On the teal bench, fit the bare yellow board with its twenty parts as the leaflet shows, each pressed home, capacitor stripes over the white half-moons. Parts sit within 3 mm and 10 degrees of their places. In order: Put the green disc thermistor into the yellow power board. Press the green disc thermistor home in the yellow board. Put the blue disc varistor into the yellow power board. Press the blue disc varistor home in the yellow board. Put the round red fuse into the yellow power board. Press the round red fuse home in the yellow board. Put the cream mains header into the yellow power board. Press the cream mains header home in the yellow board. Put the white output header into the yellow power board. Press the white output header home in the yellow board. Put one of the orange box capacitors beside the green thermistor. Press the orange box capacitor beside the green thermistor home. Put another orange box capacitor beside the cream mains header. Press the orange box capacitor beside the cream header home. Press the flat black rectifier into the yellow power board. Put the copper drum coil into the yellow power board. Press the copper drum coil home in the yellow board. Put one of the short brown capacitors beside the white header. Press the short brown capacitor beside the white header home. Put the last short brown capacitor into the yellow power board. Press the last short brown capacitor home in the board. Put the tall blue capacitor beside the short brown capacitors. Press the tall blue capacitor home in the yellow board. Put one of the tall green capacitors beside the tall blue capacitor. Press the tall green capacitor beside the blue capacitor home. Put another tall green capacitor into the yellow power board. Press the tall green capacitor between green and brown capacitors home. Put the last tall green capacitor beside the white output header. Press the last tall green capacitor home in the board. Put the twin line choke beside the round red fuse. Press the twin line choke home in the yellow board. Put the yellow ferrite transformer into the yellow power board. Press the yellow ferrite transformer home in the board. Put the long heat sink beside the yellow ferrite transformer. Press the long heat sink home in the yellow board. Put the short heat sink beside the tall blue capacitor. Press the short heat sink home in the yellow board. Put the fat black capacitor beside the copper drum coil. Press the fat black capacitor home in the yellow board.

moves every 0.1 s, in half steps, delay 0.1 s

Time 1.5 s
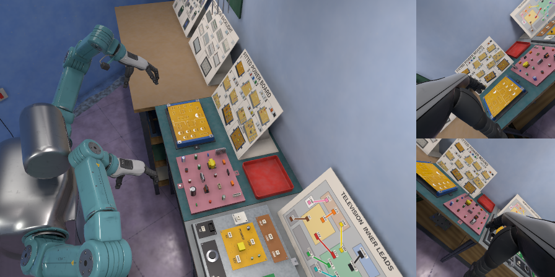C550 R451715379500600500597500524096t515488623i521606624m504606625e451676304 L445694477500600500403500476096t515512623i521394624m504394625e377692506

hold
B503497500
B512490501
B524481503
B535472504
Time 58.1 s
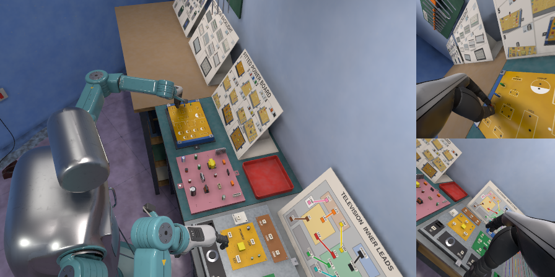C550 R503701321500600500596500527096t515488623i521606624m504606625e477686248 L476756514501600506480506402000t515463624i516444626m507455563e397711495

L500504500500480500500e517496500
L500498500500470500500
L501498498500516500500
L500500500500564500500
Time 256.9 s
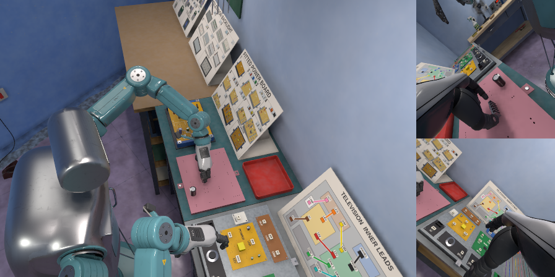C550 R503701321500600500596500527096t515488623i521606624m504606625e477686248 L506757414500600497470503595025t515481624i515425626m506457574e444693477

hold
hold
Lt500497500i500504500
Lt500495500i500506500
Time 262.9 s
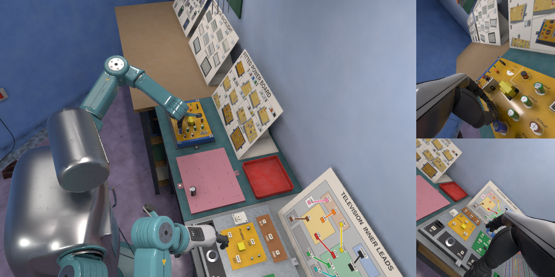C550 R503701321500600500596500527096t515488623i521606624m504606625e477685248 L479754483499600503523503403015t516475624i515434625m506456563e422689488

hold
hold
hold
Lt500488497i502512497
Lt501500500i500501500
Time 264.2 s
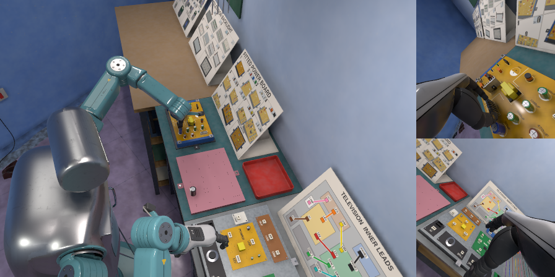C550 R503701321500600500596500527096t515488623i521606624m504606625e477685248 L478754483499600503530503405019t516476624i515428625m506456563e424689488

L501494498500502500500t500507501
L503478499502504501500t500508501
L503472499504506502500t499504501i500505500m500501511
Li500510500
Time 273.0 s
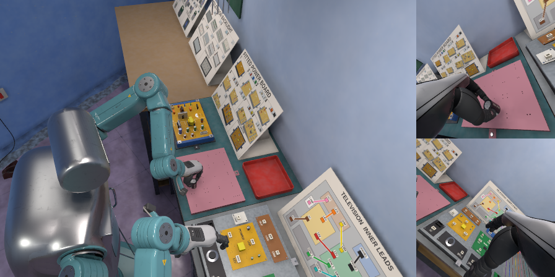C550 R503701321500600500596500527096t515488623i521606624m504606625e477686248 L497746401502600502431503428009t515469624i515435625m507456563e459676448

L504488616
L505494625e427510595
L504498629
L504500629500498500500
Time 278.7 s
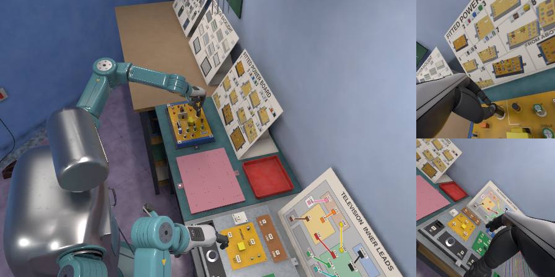C550 R503701321500600500596500527096t515488623i521606624m504606625e477685248 L500748501503600503431504428000t515463624i516444625m506456574e409695493

L500504500t500499500i500501500
L500510500t501496499i501505499m500500498
L500514500t500500501i500499500m500500501
L499518502t500501501m500500501
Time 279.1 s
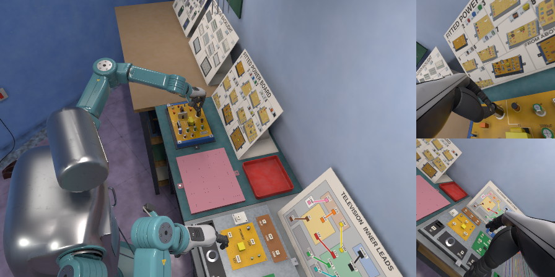C550 R503701321500600500596500527096t515488623i521606624m504606625e477685248 L500748501503600503431504428000t515462624i517447625m506456573e409695493

L499522502
L498528504t500501500
L498528504
hold
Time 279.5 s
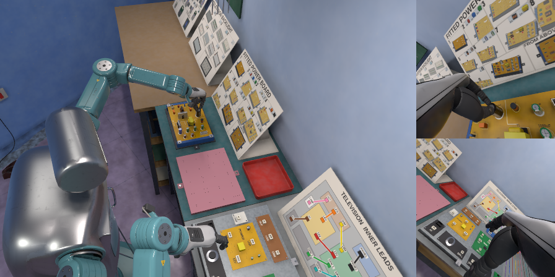C550 R503701320500600500596500527096t515488623i521606624m504606625e477685248 L500748501504600503430505428000t514462624i516443625m506456575e409696493

Lt502502501
Lt502503501
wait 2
L498514506t503503502
L498498506
L498478506t503504502e494490498
L494458504502504501500e490484498
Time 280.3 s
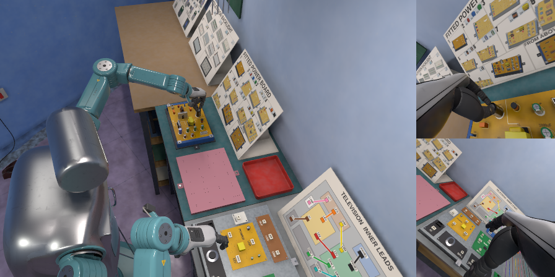C550 R503701321500600500596500527096t515488623i521606624m504606625e477685248 L500748501503600502430504428000t516463625i516443625m506456575e409696493

L478442511500512500500t499499499
L458438524499524502500t498500499i499497500
L431452541499538502500t498506499i499492500
L412470553499550502500t499508499i499491500
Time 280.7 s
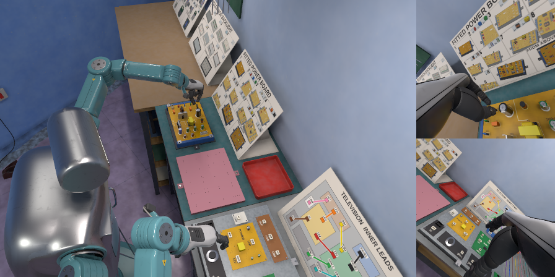C550 R503701321500600500596500527096t515488623i521606624m504606625e477685248 L496738504503600502424503435001t516465625i516442625m506456575e402695493

L406486557497554503500t500507500
L411496554498552504500
L426500543500544504500
L443500533501532503500
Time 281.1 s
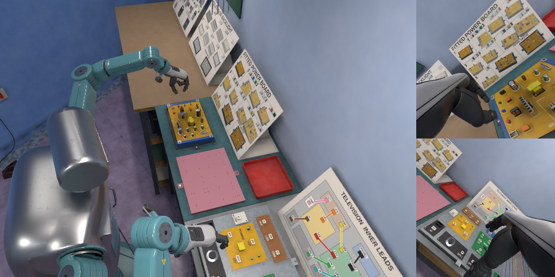C550 R503701321500600500596500527096t515488623i521606624m504606625e477685248 L477734515502600500406502466013t515473624i515434625m506456575e385705494

L469500518499518502500
hold
hold
hold
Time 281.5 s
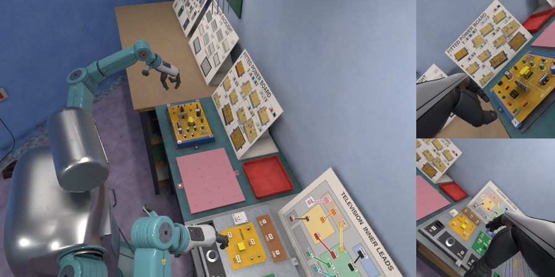C550 R503701321500600500596500527096t515488623i521606624m504606625e477685248 L469734519501600500402501481014t515473625i515434625m506456575e381708493

hold
hold
hold
hold
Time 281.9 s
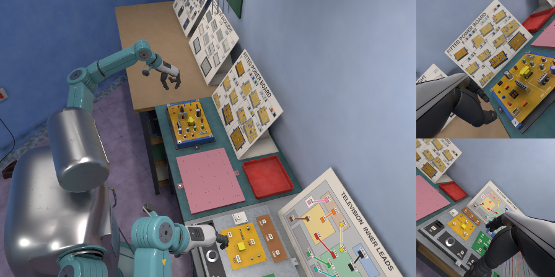C550 R503701321500600500596500527096t515488623i521606624m504606625e477685248 L469734519500600500402500481014t515473625i515434625m506456575e381708493

hold
hold
hold
hold
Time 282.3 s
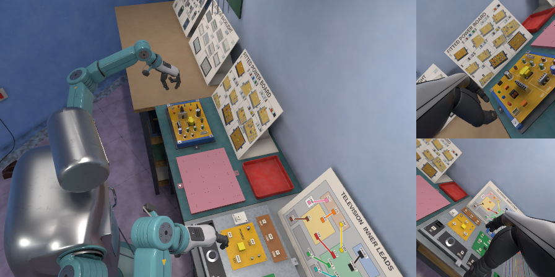C550 R503701321500600500596500527096t515488623i521606624m504606625e477685248 L469734519500600500402500481014t515473625i515434625m506456575e381708493

done
